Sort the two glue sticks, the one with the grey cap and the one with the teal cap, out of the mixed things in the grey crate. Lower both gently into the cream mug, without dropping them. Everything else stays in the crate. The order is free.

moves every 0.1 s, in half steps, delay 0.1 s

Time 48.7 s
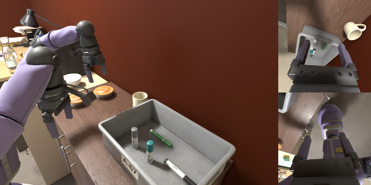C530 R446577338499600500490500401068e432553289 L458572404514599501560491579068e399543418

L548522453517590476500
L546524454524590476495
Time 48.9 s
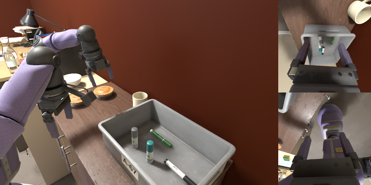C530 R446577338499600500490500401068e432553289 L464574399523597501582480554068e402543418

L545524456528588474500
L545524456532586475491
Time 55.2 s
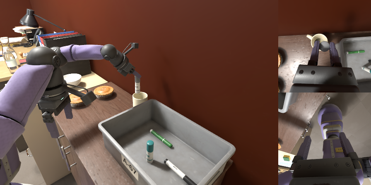C530 R446577338499600500490500401068e432553289 L498581432562571534549500413023e412553419

L496500508500498500500
hold
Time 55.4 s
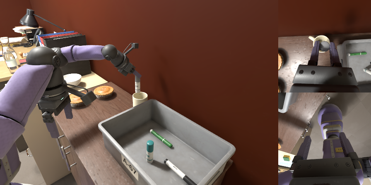C530 R446577338499600500490500401068e432553289 L498582435562571535550500413023e412554419

hold
hold
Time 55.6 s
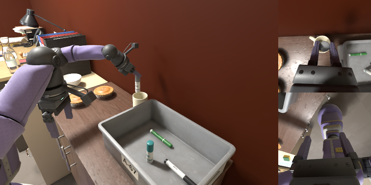C530 R446577338499600500490500401068e432553289 L498582436561571535550500414023e412553419

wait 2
L494498495
hold
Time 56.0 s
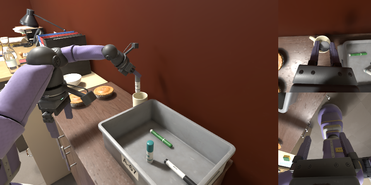C530 R446577338499600500490500401068e432553289 L498582436561571536550500414023e412553419

L495498497
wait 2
L503512503
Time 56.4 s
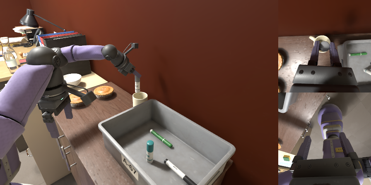C530 R446577338499600500490500401068e432553289 L498582435561571536550500414023e412553419

L513526508
L518542511
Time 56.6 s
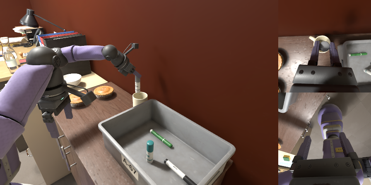C530 R446577338499600500490500401068e432553289 L498583436561571535550500414023e412554419

L518556511502500499500
L513564508
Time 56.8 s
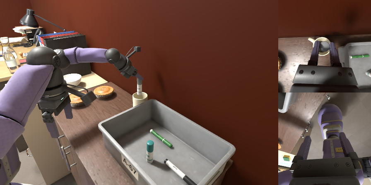C530 R446577338499600500490500401068e432553289 L501588437561571535550500414023e415555419

L506564505
L501560502
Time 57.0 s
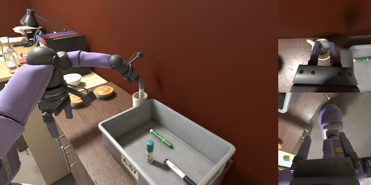C530 R446577338499600500490500401068e432553289 L503593439561571536550500414023e417558418

L498552501
L497540499
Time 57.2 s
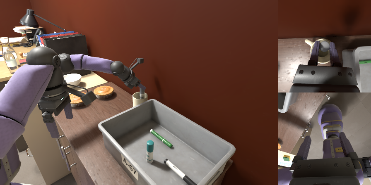C530 R446577338499600500490500401068e432553289 L504602439561570536550500414023e418560418

L497530497
L495522497
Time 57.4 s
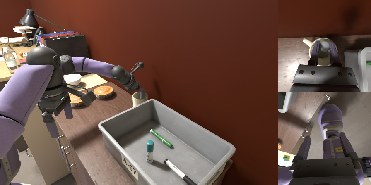C530 R446577338499600500490500401068e432553289 L504607440561570536550500414023e419561418

L495514497500500500510
L495504497500500500508
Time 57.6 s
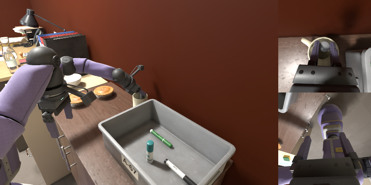C530 R446577338499600500490500401068e432553289 L504610440561570536550500414023e420562418

hold
hold
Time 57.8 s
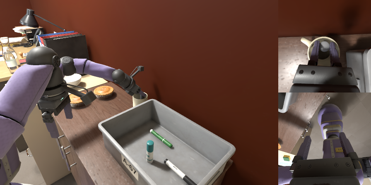C530 R446577338499600500490500401068e432553289 L504611440561570536550500414026e420563418

hold
hold
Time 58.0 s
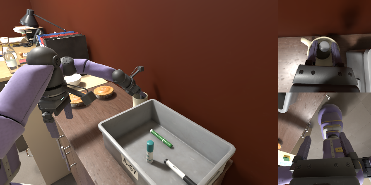C530 R446577338499600500490500401068e432553289 L504611440561571536550500414031e420563418

hold
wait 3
L494480495
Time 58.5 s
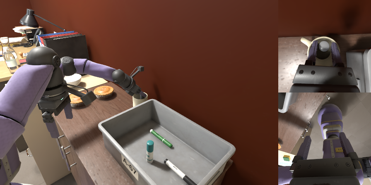C530 R446577338499600500490500401068e432553289 L504611440561571536550500414031e420563418

L494462487500500500513
L495454459500504500500
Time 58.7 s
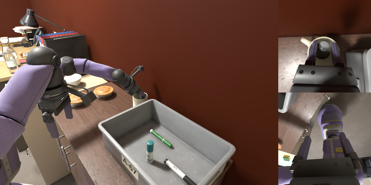C530 R446577338499600500490500401068e432553289 L504611440561571536550500414031e420562418

L501454430500508500500
L504462406500516500500
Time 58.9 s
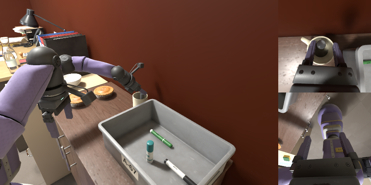C530 R446577338499600500490500401068e432553289 L504605436562571535549500413044e419560418

L503474392500526500500e508486487
L503482386500532500500
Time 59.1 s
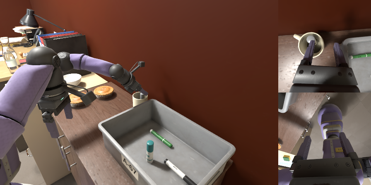C530 R446577338499600500490500401068e432553289 L505601429563571533546500411044e419557416

L503488386500534500500
L505492383500536500500
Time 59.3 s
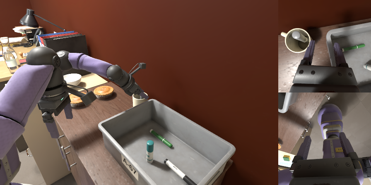C530 R446577338499600500490500401068e432553289 L506599417566570526537501407044e419555415

L504494381498538501500
L504498381498538501500
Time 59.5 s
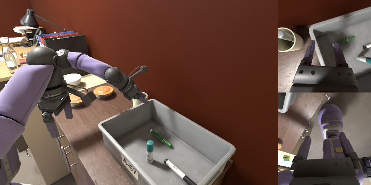C530 R446577338499600500490500401068e432553289 L506598404569570518524501403044e421553413

L503500384498536501500
L502502386500534500500
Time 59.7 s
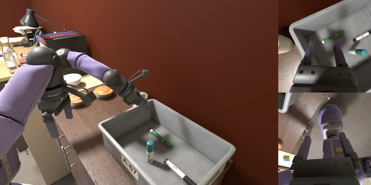C530 R446577338499600500490500401068e432553289 L507597389571571506507501400044e424552410

L501504392500532500500e536516470
L501506405497528499500
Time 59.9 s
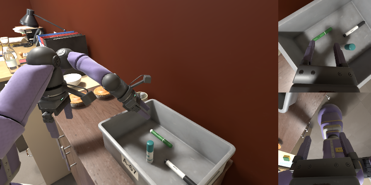C530 R446577338499600500490500401068e432553289 L508598376571571497495501400044e427550405

L502508420497524499500e531518471
L500506435500518500500e528520474
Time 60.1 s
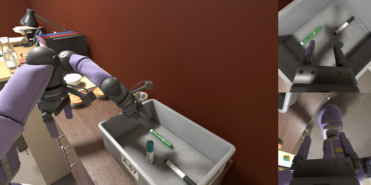C530 R446577338499600500490500401068e432553289 L509598366570571489484501401044e430552403

L498506448500512500500
L499506463498508501500
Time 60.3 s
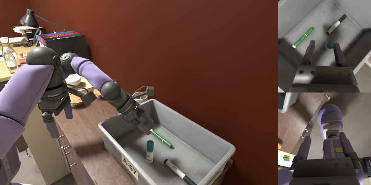C530 R446577338499600500490500401068e432553289 L509599359569571485477501403044e432554400

L498504475498506501500
L496502489
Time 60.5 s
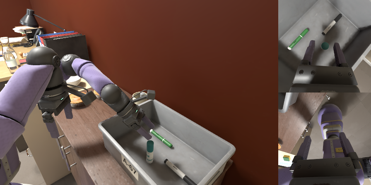C530 R446577338499600500490500401068e432553289 L509600354568571482474500403044e434554398

hold
hold
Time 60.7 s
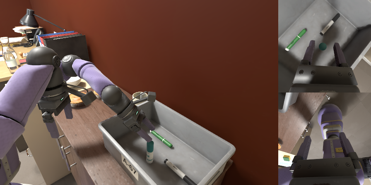C530 R446577338499600500490500401068e432553289 L509600353568571481473500404044e434554398

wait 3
L497498499
hold
hold
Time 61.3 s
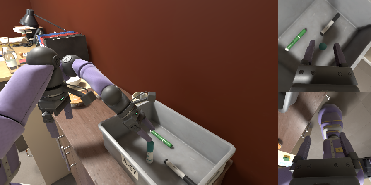C530 R446577338499600500490500401068e432553289 L509600353568571481473500404044e434555398

L498514501
L498530501501502497494
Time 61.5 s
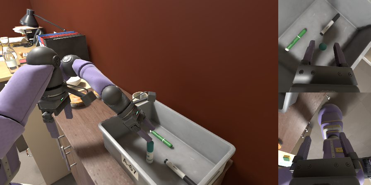C530 R446577338499600500490500401068e432553289 L509600353568571481473500404044e434555398

L498540501
L497540499500500500489
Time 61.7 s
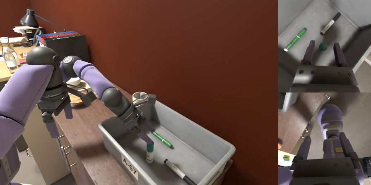C530 R446577338499600500490500401068e432553289 L510603353568571481473500404044e435556398

L496534499
L496522499
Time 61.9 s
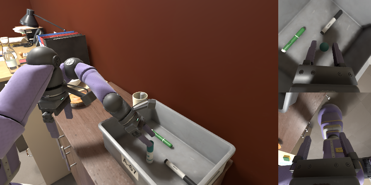C530 R446577338499600500490500401068e432553289 L510608353568570481472500404033e436558397

L496512499
hold
